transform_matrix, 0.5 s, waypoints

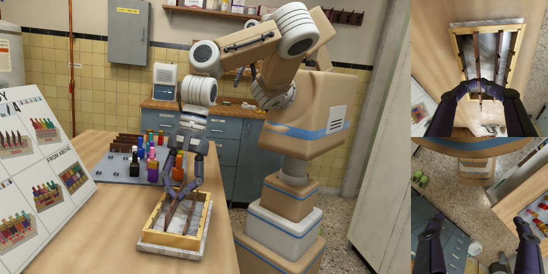R 279 50 1140, 0 0 -100, 0 100 0, 126, tips 0 -74 146, 0 74 147. L -28 701 931, -10 26 -96, -81 -58 -7, 0, tips 0 6 145, 0 -8 146. Base. Camera -418 1071 1223, 64 -72 -27, -73 -68 10
right matrix: -1.000 0.000 -0.002 0.279 0.000 1.000 -0.003 0.050 0.002 -0.003 -1.000 1.140; gripper: 0.126; thumb: 0.000 -0.074 0.146; index: 0.000 0.074 0.147
left matrix: 0.570 -0.815 -0.105 -0.028 -0.774 -0.575 0.264 0.701 -0.275 -0.069 -0.959 0.931; gripper: 0.000; thumb: 0.000 0.006 0.145; index: 0.000 -0.008 0.146
base: 0.000 0.000 0.000

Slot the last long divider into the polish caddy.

right matrix: -1.000 -0.001 -0.001 0.279 -0.001 1.000 -0.002 0.050 0.001 -0.002 -1.000 1.140
left matrix: 0.574 -0.814 -0.092 -0.028 -0.778 -0.577 0.249 0.702 -0.256 -0.071 -0.964 0.921; thumb: 0.000 -0.017 0.131; index: 0.000 0.026 0.123
